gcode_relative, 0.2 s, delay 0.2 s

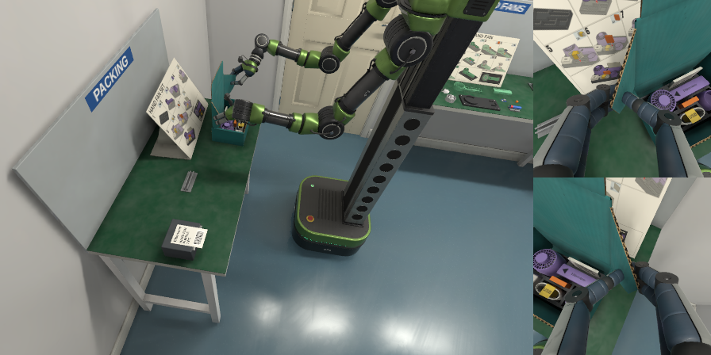R 707 -142 176, 70 26 -66, 49 -85 19, 0, tips 0 -5 143, 12 8 146, -12 11 146. L 703 157 179, 71 -23 -66, -46 -87 -19, 0, tips 0 7 144, 12 -6 146, -12 -8 146. Base. Camera 410 1179 1083, 3 -63 -78, -99 -14 8

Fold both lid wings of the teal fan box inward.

T1 G91 G1 X-5.0 Y8.2 Z-1.1 A2.1 B0.5 C-6.1 S0.2
T2 G91 G1 X-5.2 Y-8.8 Z-1.3 A-2.2 B0.5 C5.8 S0.0
